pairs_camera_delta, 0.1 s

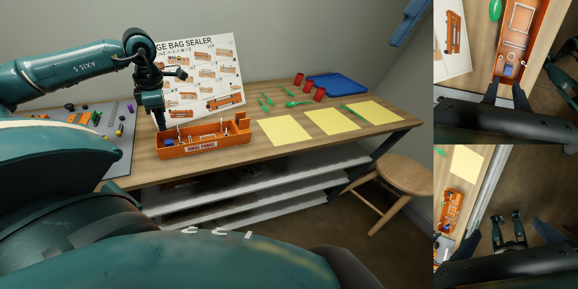R 270 -108 172, 0 70 72, 82 41 -39, 110. L -167 -65 503, 0 70 72, 28 69 -67, 29. Base. Head 34 46. Camera 433, 0 -70 -72

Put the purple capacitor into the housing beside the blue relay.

R: position x=+0 y=+0 z=+0 | L: position x=-39 y=-31 z=+9 rotation rx=+0.0 ry=-3.5 rz=-3.6 grip=+3 | base forward=+0 left=+0 turn_left=+0.0
